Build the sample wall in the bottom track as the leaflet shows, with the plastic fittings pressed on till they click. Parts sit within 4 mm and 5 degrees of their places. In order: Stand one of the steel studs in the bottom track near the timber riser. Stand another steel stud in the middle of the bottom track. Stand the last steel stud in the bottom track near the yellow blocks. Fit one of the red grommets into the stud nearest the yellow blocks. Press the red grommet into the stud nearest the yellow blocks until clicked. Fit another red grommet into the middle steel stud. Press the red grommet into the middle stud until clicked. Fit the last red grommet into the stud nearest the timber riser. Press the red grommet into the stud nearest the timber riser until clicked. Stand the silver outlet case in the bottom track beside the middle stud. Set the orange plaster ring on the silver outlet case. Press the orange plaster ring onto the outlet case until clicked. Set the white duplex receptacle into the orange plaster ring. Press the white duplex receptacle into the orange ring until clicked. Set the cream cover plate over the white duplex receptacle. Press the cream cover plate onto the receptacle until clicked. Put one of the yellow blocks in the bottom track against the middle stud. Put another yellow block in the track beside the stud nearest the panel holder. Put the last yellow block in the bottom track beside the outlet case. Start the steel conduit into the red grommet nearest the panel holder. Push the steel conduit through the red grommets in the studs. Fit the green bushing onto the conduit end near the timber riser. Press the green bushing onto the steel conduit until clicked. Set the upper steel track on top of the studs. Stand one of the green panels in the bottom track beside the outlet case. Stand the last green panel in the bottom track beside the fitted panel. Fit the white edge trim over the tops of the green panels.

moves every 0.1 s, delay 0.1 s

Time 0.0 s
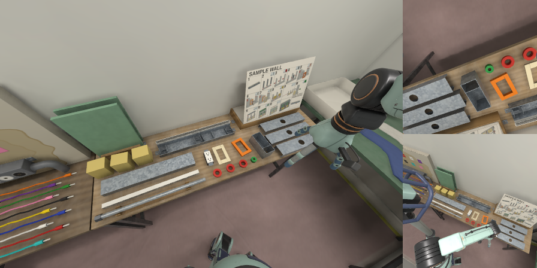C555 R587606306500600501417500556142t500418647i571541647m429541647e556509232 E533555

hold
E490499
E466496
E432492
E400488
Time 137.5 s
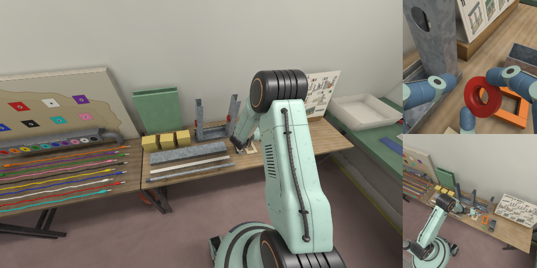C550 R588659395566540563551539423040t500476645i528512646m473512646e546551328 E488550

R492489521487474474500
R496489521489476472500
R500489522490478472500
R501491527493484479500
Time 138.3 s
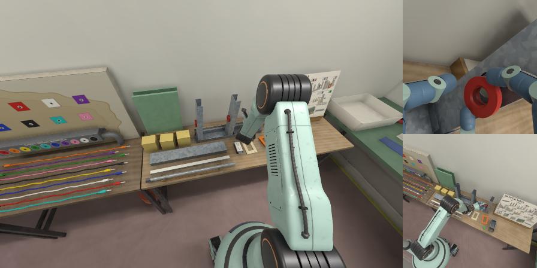C550 R584651419548526584587479456040t500476645i527512646m473512646e551555331 E488550

R499500505
hold
R500500500
R501500500
R504501500500503500500
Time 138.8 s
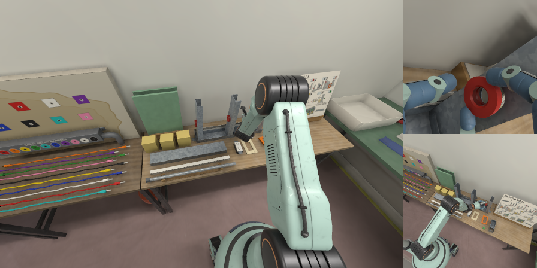C550 R584651420548526584587479456040t500476645i527512646m473512646e551556331 E488550

R506501501500505500500
R506501501
R505500501
R504500501
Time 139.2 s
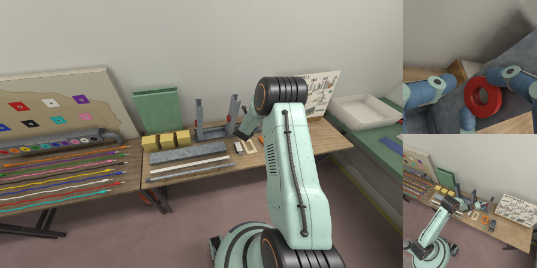C550 R586652420552526582585479452040t500476645i527512646m473512646e551557332 E488550

R503500501
hold
R502500500
hold
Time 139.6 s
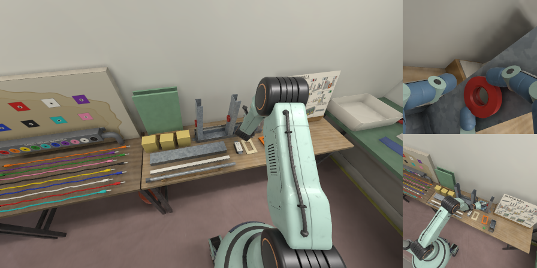C550 R587652421552526582585479453040t500476645i527512646m473512646e551557332 E488550

hold
R501500500
hold
R501500500
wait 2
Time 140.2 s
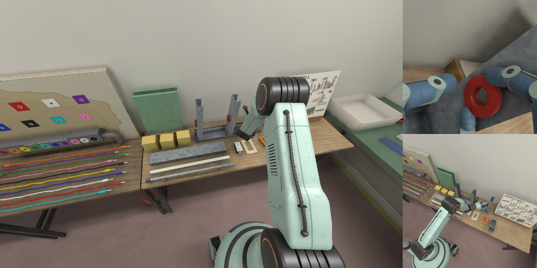C550 R588652421552526582585479452040t500476645i527512646m473512646e552557332 E488550

hold
R499500501i492499498m508499498
R498500501t500496501i496502499m503501499
R498500501t500492501i501504500m499504500
R498500501t500489502i503506501m496505501
R498501501t500491501i505506500m495506500
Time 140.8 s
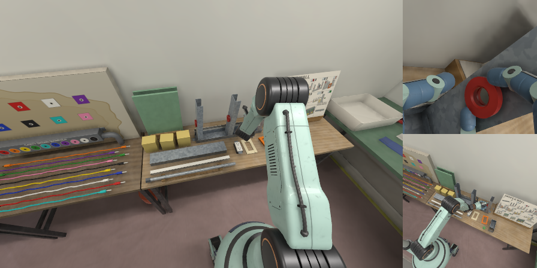C550 R587652421552526582585479452044t500472645i528514646m472514646e552557332 E488550

Rt500493501i505505500m494505500
R499500501t500495500i506504500
R498500501i505504500m497501500
Ri502501500m499500500
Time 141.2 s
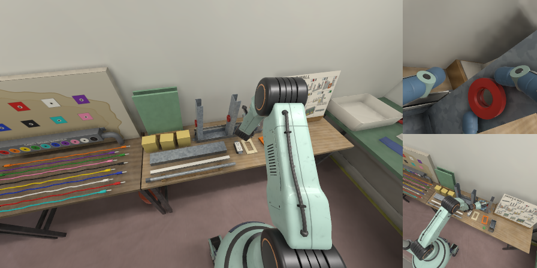C550 R587652421552526582585479452061t500462647i533519646m467520646e551557332 E488550

Ri501501500
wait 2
Rt500498500i502501500m498501500
R499500498i502501501
R499499486
R500497474501500501500
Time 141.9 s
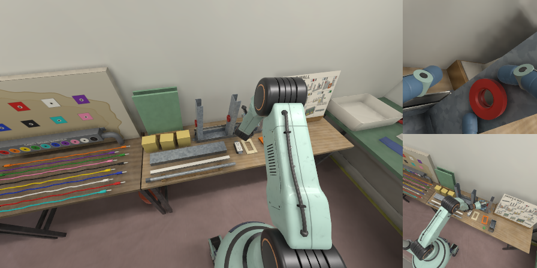C550 R586652420552526582585479452067t500459646i537521647m464520646e551556332 E488550

R503496468504499507500i499500500
R507497470507497514500
R512499481513494525500
R515501493518491535500
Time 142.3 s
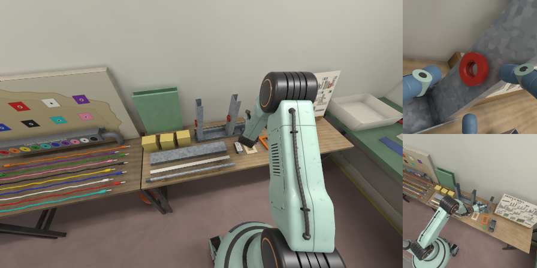C550 R588650408545526585589496454067t500459646i536521647m464521646e557551328 E488550

R517502498519490539500
R517503499520489540500
R516503499521489540500
R515503500520490538500
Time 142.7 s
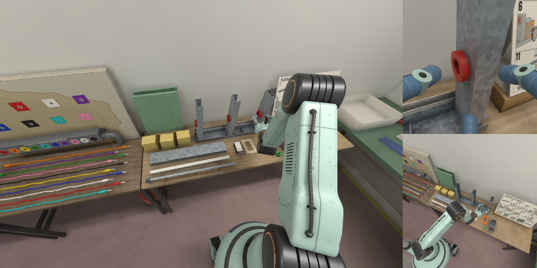C550 R593651407522519596582549472067t500459646i536521647m464521646e570555328 E488550

R511502506516492531500
R506502515511494522500
R499501524506496511500
R495500528
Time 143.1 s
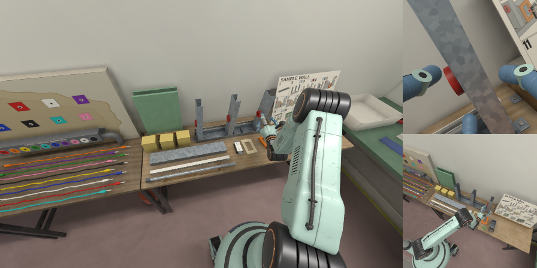C550 R597651410505501600553585496067t500459646i536521647m464521646e582566330 E488550

R490500522
R488500512500501500500
R491500505
hold
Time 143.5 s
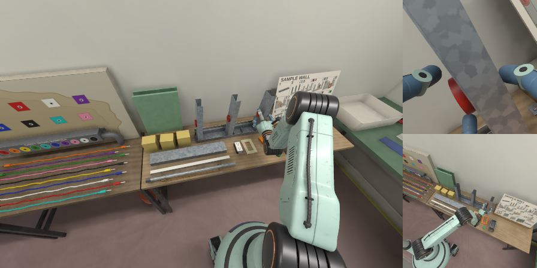C550 R594651419503499600550587499067t500459646i536521647m464521646e578569332 E488550

hold
hold
hold
hold
hold
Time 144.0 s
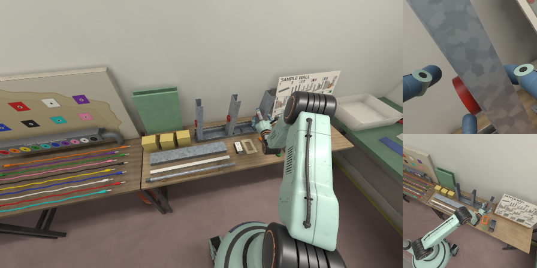C550 R593651419504499600550587499067t500459646i536521647m464521646e578569333 E488550

Rt500512500i489494499m510495500
hold
Rt500512500i489493500m510494500
Rt500512500i500499500m510494500
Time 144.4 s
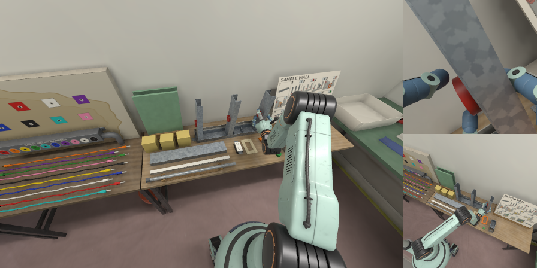C550 R593651419504499600550587499046t500470647i527516646m473516646e578569333 E488550

Rt500506500i503502500m510494500
Rt500507497i489494496m509495496
Rt500520489i467481482m525486485
Rt500527484i459476472m531483477
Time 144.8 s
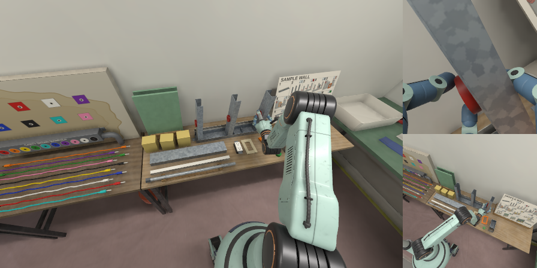C550 R593651419504499600550587499036t500475646i526516646m479511646e578569333 E488550

Rt500525486i464478476m529487481
Rt500527484i464479476m533487476
Rt500529482i463479474m536482470
Rt500531479i460477469m538480465
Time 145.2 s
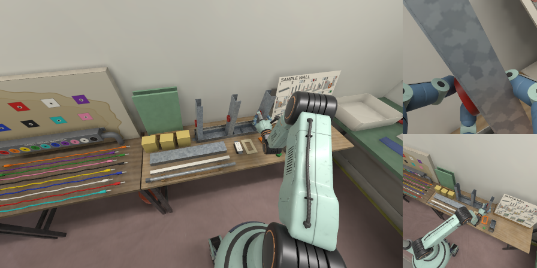C550 R593651420502499600551586500027t500480643i521512642m482508644e578569332 E488550

hold
Rt500517492i477487489m522489486
R501499497t500499500i500500501m500501500
Rt500498500i502501501m498501500
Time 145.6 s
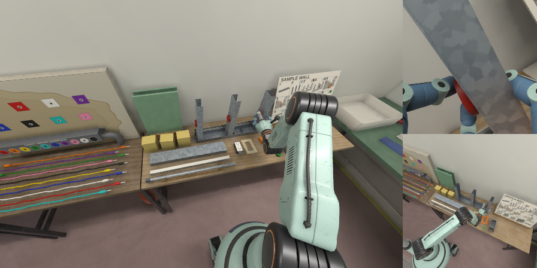C550 R593651420501499600551586500027t500480643i522513643m482508644e579570332 E488550

Rt500497500m497502500
Rt500499500
Rm499501500
hold
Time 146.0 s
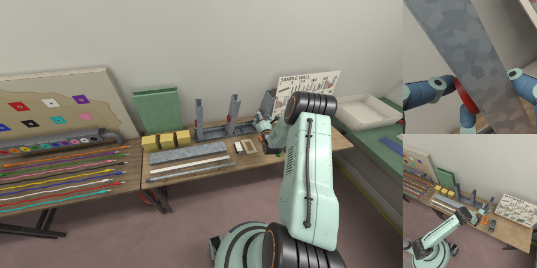C550 R593651419503499600550586499033t500477643i525514643m479509644e578569332 E488550

R500499499500501501500i496498499
Ri495497498
hold
Rt500488502i504502501m491507502
Rt500483503i508505502m489508502
Rt500481503i510506503m490508502
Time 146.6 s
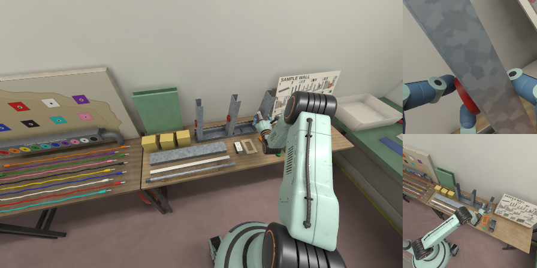C550 R593651419503499600550587499041t500471644i527515644m476512645e578569332 E488550

Rt500492501
Rt500500501i501501502
Rt500503500m498501500
hold
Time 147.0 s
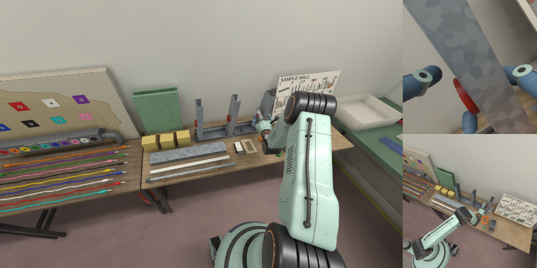C550 R593651419504499600550587499061t500460647i534520647m468518646e578569333 E488550

hold
R503500499t500497500i503501500m497502501
R509500497t500497500m497502500
R512500487
